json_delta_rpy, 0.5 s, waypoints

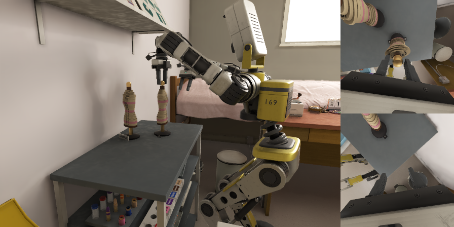R 521 -167 239, 6 33 -94, 98 -17 0, 60. L 490 109 300, 0 0 -100, -6 -100 1, 40. Base. Camera -233 1014 391, 58 -78 -23, -81 -59 0

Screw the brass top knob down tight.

{"right": {"position": {"x": -0.2, "y": -0.7, "z": -0.3}}, "left": {"position": {"x": -0.2, "y": -0.3, "z": -0.4}, "rotation": {"roll": 0.4, "pitch": -0.3, "yaw": 63.1}}, "base": {"forward": 0.0, "left": 0.1, "turn_left": 0.0}}
